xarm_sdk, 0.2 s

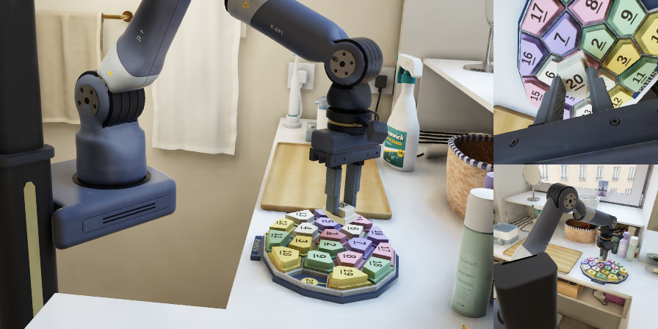R 129 -525 87, 0 0 -100, -98 20 0, 28. Base. Camera -629 -1000 414, 71 64 -29, 68 -74 4
arm.set_servo_cartesian([129.3, -525.3, 87.3, -179.9, -0.2, -101.4])
arm.set_gripper_position(216)
base.move(0.0, 0.0, 0.0)

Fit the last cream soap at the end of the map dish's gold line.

arm.set_servo_cartesian([84.6, -539.4, 83.7, -179.9, -0.2, -92.4])
arm.set_gripper_position(179)
